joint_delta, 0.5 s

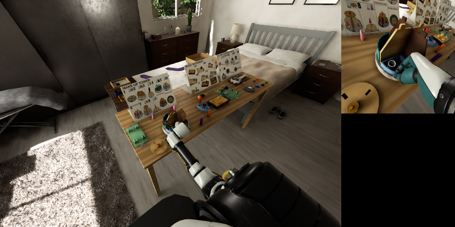R joints 5 15 90 -8 -59 65, 482 -396 50, 28 20 -94, 60 -80 1, 0, tips 16 42 124, 16 53 125, 6 45 63, -11 43 56, -22 42 51. Torso joints 433. Base. Head -34 43. Camera 38 -91 743, 61 -39 -69, -56 -83 -3

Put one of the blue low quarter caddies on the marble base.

R500497486497513501501t506534481i508466480m500499501r500500500l501500500 B500500500
